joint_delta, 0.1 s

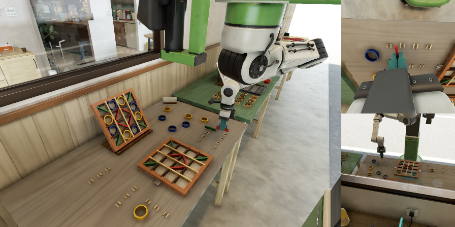R joints 118 91 -130 119 -111 55 -6, 440 -283 68, 0 -1 -100, -22 97 -1, 6. Torso joints 525. Base. Camera 175 571 650, 51 -70 -51, -80 -60 2

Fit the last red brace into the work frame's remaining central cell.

R469504492541472506477494
